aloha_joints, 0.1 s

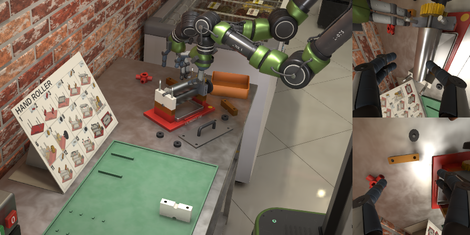R joints -7 27 66 -32 -67 -126, 681 -207 942, 1 0 -100, -74 67 -1, 106, tips 0 -62 145, 12 61 147, -12 61 146. L joints -24 24 84 -1 -110 -16, 623 -40 1019, 47 -38 -80, -62 50 -60, 62, tips 0 40 145, 12 -39 147, -12 -39 146. Torso joints 762. Base. Camera 531 1581 1859, 6 -84 -54, -99 -11 7
[-0.415, 0.413, 1.460, -0.017, -1.918, -0.275, 0.49, 0.000, 0.040, 0.145, 0.012, -0.039, 0.147, -0.012, -0.039, 0.146, -0.114, 0.470, 1.151, -0.555, -1.166, -2.192, 0.84, 0.000, -0.062, 0.145, 0.012, 0.061, 0.147, -0.012, 0.061, 0.146, 0.762, 0.000, 0.000, 0.000]

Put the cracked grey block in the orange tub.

[-0.417, 0.400, 1.377, -0.016, -1.822, -0.271, 0.49, 0.000, 0.040, 0.145, 0.012, -0.039, 0.147, -0.012, -0.038, 0.146, -0.114, 0.470, 1.151, -0.555, -1.166, -2.192, 0.84, 0.000, -0.062, 0.146, 0.012, 0.061, 0.147, -0.012, 0.061, 0.146, 0.762, 0.000, 0.000, 0.000]
